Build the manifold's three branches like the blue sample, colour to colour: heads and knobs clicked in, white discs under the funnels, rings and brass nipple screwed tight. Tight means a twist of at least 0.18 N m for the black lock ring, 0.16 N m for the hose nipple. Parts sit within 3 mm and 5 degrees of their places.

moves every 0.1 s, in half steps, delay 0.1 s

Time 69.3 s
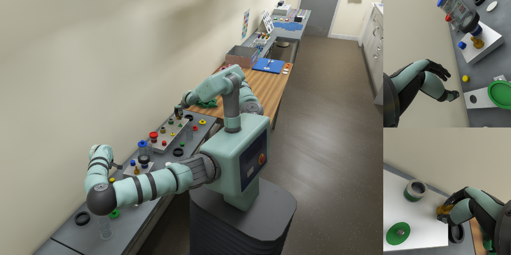C534 R484729621500600500441500581017t513525604i516557604m502552604e560645590 L406713479479598500501500400037t513485604i518436605m503436605e434656387

R496496501502514499500
hold
hold
R499496503500512500500
R499496503500526500500
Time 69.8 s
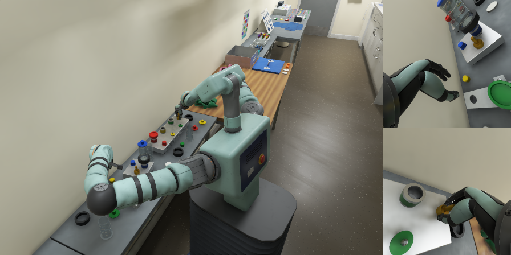C534 R484729620500600501451500587017t513525604i516556604m502552604e558645589 L407713479479598500501500400037t513485604i518436605m503436605e434656387

R499496503501532502500
R499496503501532502500t503533483e470494491
R499496503500520500500
hold
hold
